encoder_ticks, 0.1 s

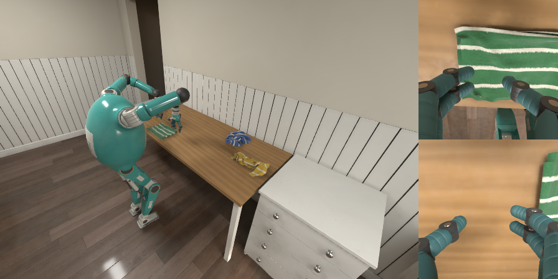R joints 113 47 -109 108 105 -59 -17, 408 -91 932, 0 -1 -100, -5 100 -1, 57, tips 0 -37 145, 12 36 147, -12 36 147. L joints 95 71 -96 111 -84 69 -30, 423 244 925, 0 -1 -100, 6 -100 1, 36, tips 0 27 145, 12 -26 146, -12 -26 147. Torso joints 487. Base. Camera -318 -1248 1666, 59 61 -52, 74 -68 5
3338,2580,802,3282,3239,1377,1849,57,0,-37,145,12,36,147,-12,36,147,3133,2861,956,3315,1093,2828,1710,36,0,27,145,12,-26,146,-12,-26,147,487,0,0,2048

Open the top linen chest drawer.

3338,2580,802,3281,3239,1377,1848,56,0,-37,145,12,36,147,-12,36,147,3133,2861,956,3313,1094,2828,1710,36,0,27,145,12,-26,147,-12,-26,147,487,-4,-24,2049
